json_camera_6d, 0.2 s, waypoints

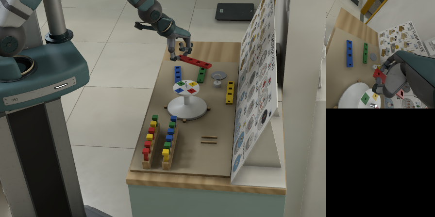R 66 -169 1754, 16 89 44, 74 -40 54, 10, tips 17 28 107, 18 63 109, 7 45 63. Base. Camera 1061, -6 -81 -59
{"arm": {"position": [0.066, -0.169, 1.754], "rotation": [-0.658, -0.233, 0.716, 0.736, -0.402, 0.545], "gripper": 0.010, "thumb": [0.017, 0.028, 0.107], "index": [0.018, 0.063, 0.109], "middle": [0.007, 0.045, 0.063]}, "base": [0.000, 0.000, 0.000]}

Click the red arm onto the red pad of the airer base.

{"arm": {"position": [0.066, -0.169, 1.754], "rotation": [-0.660, -0.235, 0.713, 0.734, -0.404, 0.546], "gripper": 0.000, "thumb": [0.015, 0.037, 0.102], "index": [0.021, 0.047, 0.100], "middle": [0.007, 0.045, 0.063]}, "base": [0.000, 0.000, 0.000]}
